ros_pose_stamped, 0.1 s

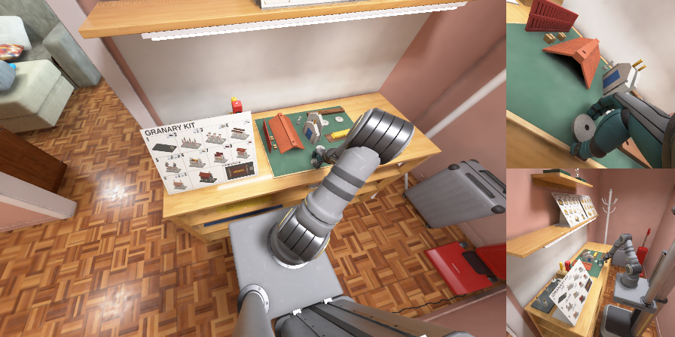R 384 -283 21, 0 0 -100, 97 -23 0, 52, tips 13 7 104, 18 71 105, 4 72 105. Base. Head -15 58. Camera 6 140 715, 51 -14 -85, -26 -97 0
pose: {position: {x: 0.3842, y: -0.2830, z: 0.0211}, orientation: {x: 0.785, y: 0.619, z: -0.002, w: 0.001}}
gripper: {position: 0.0523}
thumb: {thumb_x: 0.0126, thumb_y: 0.0069, thumb_z: 0.1045}
index: {index_x: 0.0177, index_y: 0.0715, index_z: 0.1053}
middle: {middle_x: 0.0036, middle_y: 0.0721, middle_z: 0.1050}
base: {forward: 0.0000, left: 0.0000, turn_left: 0.000}
head: {pan: -0.261, tilt: 1.011}

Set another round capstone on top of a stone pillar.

pose: {position: {x: 0.3841, y: -0.2829, z: 0.0211}, orientation: {x: 0.785, y: 0.619, z: -0.002, w: 0.001}}
gripper: {position: 0.0445}
thumb: {thumb_x: 0.0126, thumb_y: 0.0119, thumb_z: 0.1045}
index: {index_x: 0.0177, index_y: 0.0665, index_z: 0.1053}
middle: {middle_x: 0.0036, middle_y: 0.0671, middle_z: 0.1050}
base: {forward: 0.0001, left: -0.0002, turn_left: 0.000}
